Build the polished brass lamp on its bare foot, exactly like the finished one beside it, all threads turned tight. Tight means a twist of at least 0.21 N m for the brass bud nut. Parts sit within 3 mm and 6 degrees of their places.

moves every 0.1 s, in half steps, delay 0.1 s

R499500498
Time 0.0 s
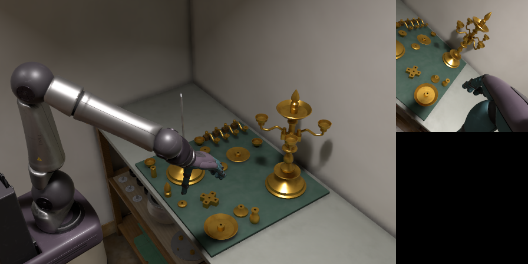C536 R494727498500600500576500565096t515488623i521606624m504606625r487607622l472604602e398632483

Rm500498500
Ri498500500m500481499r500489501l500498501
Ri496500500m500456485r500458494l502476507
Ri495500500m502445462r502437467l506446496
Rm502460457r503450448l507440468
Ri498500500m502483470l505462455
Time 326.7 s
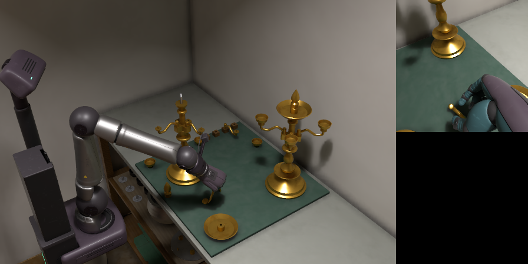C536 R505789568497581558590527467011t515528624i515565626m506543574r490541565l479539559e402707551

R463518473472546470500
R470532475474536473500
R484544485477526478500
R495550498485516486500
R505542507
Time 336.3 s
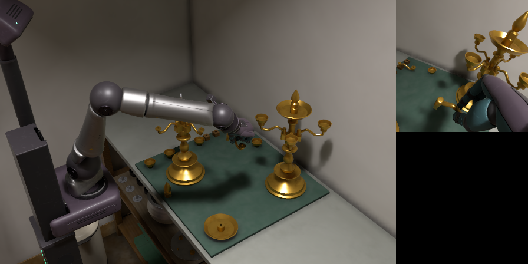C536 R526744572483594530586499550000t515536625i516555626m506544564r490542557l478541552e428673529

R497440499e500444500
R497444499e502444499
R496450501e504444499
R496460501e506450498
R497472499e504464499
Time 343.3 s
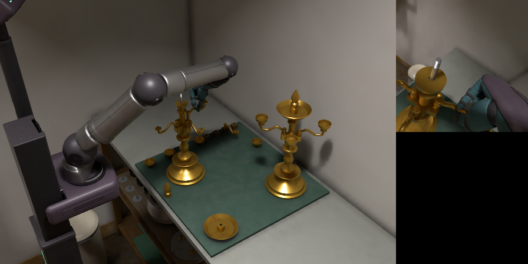C536 R491740618485598489435499576000t515536625i516555626m506544564r490542557l478541552e457675545

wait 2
R497500499
hold
R497500499
R497500499
R497502497
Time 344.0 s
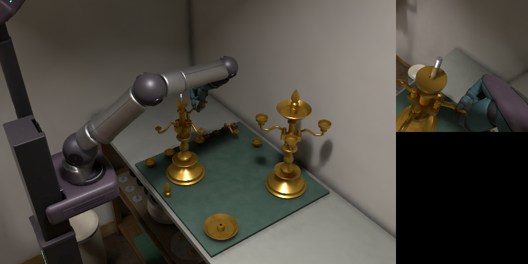C536 R491740618485598489435499576000t515536625i516555626m506544564r490542557l478541552e457675545

R497502497
R497502497
Rt502511497i501492498
hold
hold
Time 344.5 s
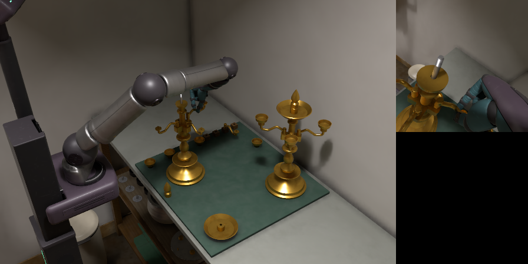C536 R491741618485598489435499576000t515536625i516556626m506544564r490542557l478541552e457675544

Rt502509497i502490497
hold
hold
R499498498503498501500
R501498497506498504500
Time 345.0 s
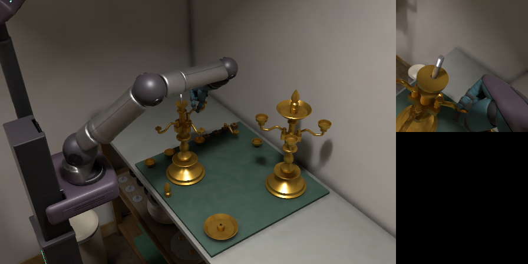C536 R491741618485598489435499576000t516536625i516556627m506544564r490542557l478541552e457675544

R501498496506496506500
R501500496
R499502496503498503500
hold
R497504499
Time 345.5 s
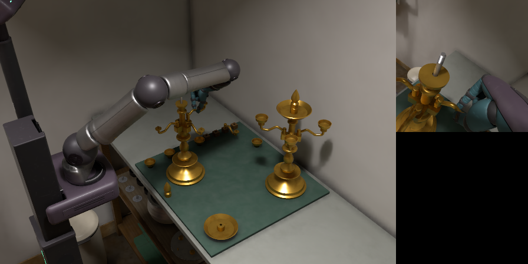C536 R491741618483598492434495575000t516536625i517556627m506544564r490542557l478541552e459677544

R497504499
R497504499
hold
hold
hold
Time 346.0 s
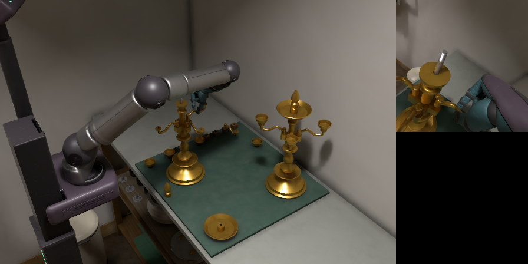C536 R491742618482598492434494575000t516536625i517556627m506544564r490542557l478541552e459677543

R497502499
R497504499
R497508499
R499508498
R499508498
R497508499
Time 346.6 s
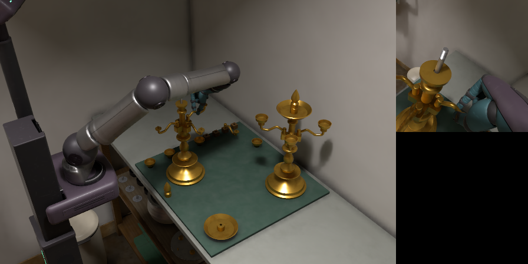C536 R491743618482598492434494575000t516536625i517556627m506544564r490542557l478541552e459678543

hold
hold
hold
Rt501507498i501493498
Rt500502499i500498499
Rt500499500i500501500
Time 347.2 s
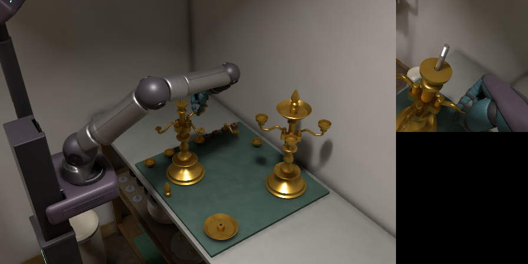C536 R491744618482598492434494575000t515536625i517556627m506544564r490542557l478541552e459678543

Rt501497500i500503500
Rt501495500i500505500
R499500498t500492500i499510499m500501503r500499504l500500502
Rt499496500i498507499m500500504
Ri499503499l500499505
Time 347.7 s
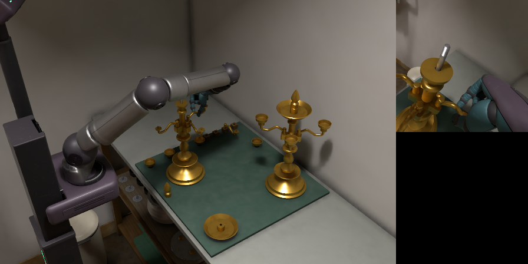C536 R491745618482598492434494575007t516531625i516561626m507545565r490542558l478541553e459678543

Rt500501500m500497505r500500502
R497498499i500499500m500498505r500500502l500500503
R497496499i500499500r500500502
R500484500m500500502r500500502l501500501
R503470501m500501502r500500502
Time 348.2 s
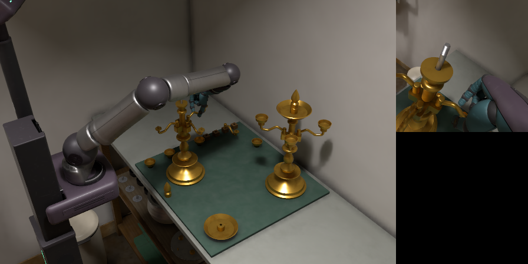C536 R491745618482598492434494575009t515529625i515564626m507542572r490541563l478540558e459678543

R504450505r500500502
R506440506l500499501
R506440506r500499501
R506450504r500499501
R503466503
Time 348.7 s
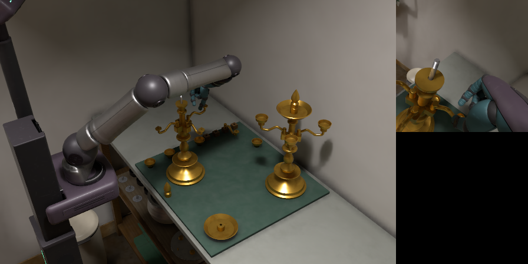C536 R492736619482598492434494575009t515529625i515564625m507543574r490541565l478539559e458677545

hold
hold
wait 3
R497500499
R499502498501502502500
R499504498498504505500
